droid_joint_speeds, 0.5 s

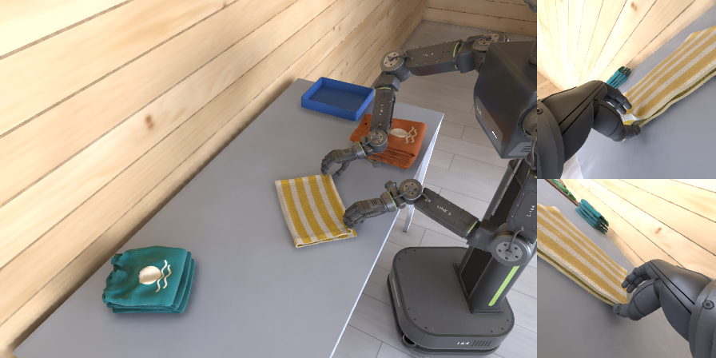R joints 64 39 -113 101 -23 -56 113, 544 -108 28, 47 11 -88, 86 19 48, 30, tips 12 18 104, 17 61 105, 4 60 105, -11 58 102, -23 59 92. L joints 1 16 -38 108 -44 -61 65, 493 118 28, 47 11 -87, -85 -19 -49, 30, tips 13 -17 105, 18 -61 105, 3 -60 105, -10 -57 102, -24 -61 92. Torso joints 763. Base. Camera 684 932 981, 6 -73 -68, -100 -3 -5

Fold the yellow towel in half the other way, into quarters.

[0.02, 0.01, 0.00, 0.03, 0.05, 0.00, -0.04, 0.65, -0.001, 0.002, 0.000, 0.000, 0.000, 0.000, 0.000, 0.000, 0.000, 0.000, 0.000, 0.000, 0.000, 0.000, 0.000, 0.01, 0.03, -0.02, 0.04, 0.05, -0.04, -0.01, 0.64, 0.000, 0.000, 0.000, 0.000, 0.000, 0.000, 0.000, 0.000, 0.000, 0.000, 0.000, 0.000, 0.000, 0.000, 0.000, 0.000, 0.000, 0.000, 0.000]
